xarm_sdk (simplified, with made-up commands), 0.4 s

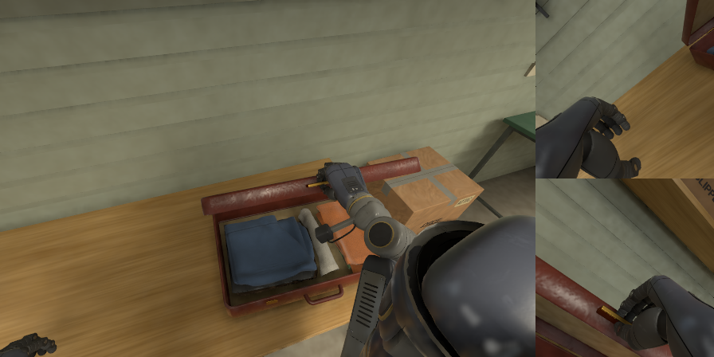R 418 -358 1212, 63 -15 -76, 74 -17 65, 4, tips 15 39 124, 20 57 125, 4 58 125, -12 59 122, -27 55 109. L 362 304 1081, 25 -5 -97, -94 20 -26, 42, tips 15 -18 124, 21 -75 125, 4 -76 125, -12 -76 121, -27 -78 109. Base. Head -27 46. Camera 103 -37 1669, 62 -32 -72, -46 -89 0
right.set_servo_cartesian([418.5, -357.8, 1211.9, 139.7, 0.1, 77.0])
right.set_gripper_position(31)
right.move_thumb(15.4, 38.9, 123.9)
right.move_index(20.3, 57.0, 124.9)
right.move_middle(3.7, 57.8, 124.8)
right.move_ring(-12.1, 58.6, 121.7)
right.move_little(-27.5, 54.9, 109.5)
left.set_servo_cartesian([362.1, 303.9, 1081.5, -164.9, 0.0, -101.9])
left.set_gripper_position(372)
left.move_thumb(15.0, -18.2, 124.2)
left.move_index(20.9, -74.7, 125.3)
left.move_middle(3.9, -75.7, 125.1)
left.move_ring(-12.2, -75.9, 121.4)
left.move_little(-27.4, -77.8, 109.3)
base.move(0.0, 0.0, 0.0)
head.move(-27.4, 45.7)

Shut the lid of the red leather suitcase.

right.set_servo_cartesian([379.1, -348.4, 1173.5, 134.3, 0.0, 76.8])
right.set_gripper_position(0)
right.move_thumb(15.9, 51.7, 119.5)
right.move_index(20.3, 49.5, 122.3)
right.move_middle(3.9, 55.0, 123.7)
right.move_ring(-12.1, 56.6, 120.7)
right.move_little(-27.4, 55.3, 109.5)
left.set_servo_cartesian([362.2, 304.1, 1081.4, -164.9, 0.1, -101.9])
left.move_thumb(15.1, -18.1, 124.2)
left.move_index(20.9, -74.2, 125.3)
left.move_middle(4.0, -76.1, 125.2)
left.move_ring(-12.2, -76.4, 121.4)
left.move_little(-27.8, -77.5, 108.6)
base.move(0.1, -0.2, 0.0)
